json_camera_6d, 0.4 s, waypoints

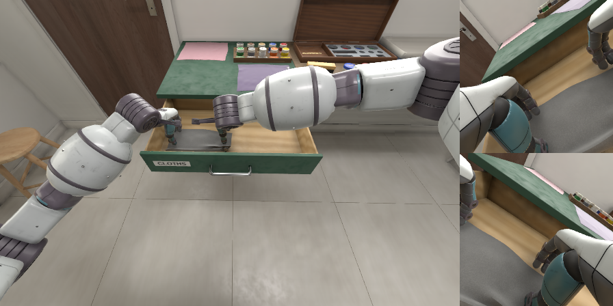R -23 -83 726, 0 57 82, 2 -82 57, 51, tips 21 23 153, 30 93 155, 6 94 155. L -229 -78 718, 0 57 82, -1 82 -57, 50, tips 21 -23 153, 30 -93 155, 6 -93 155. Base. Camera 1223, 0 -62 -79
{"right": {"position": [-0.023, -0.083, 0.726], "rotation": [-1.000, -0.018, 0.012, 0.022, -0.823, 0.568], "gripper": 0.051, "thumb": [0.021, 0.023, 0.153], "index": [0.030, 0.093, 0.155], "middle": [0.006, 0.094, 0.155]}, "left": {"position": [-0.229, -0.078, 0.718], "rotation": [1.000, 0.010, -0.008, -0.013, 0.822, -0.569], "gripper": 0.050, "thumb": [0.021, -0.023, 0.153], "index": [0.030, -0.093, 0.155], "middle": [0.006, -0.093, 0.155]}, "base": [0.000, 0.000, 0.000]}

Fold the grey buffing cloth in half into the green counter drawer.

{"right": {"position": [-0.024, -0.058, 0.716], "rotation": [-1.000, -0.018, 0.012, 0.022, -0.823, 0.568], "gripper": 0.051, "thumb": [0.021, 0.022, 0.154], "index": [0.030, 0.093, 0.155], "middle": [0.006, 0.093, 0.155]}, "left": {"position": [-0.230, -0.039, 0.701], "rotation": [1.000, 0.010, -0.008, -0.013, 0.822, -0.569], "gripper": 0.050, "thumb": [0.021, -0.022, 0.153], "index": [0.030, -0.093, 0.155], "middle": [0.006, -0.094, 0.154]}, "base": [0.000, 0.000, 0.000]}
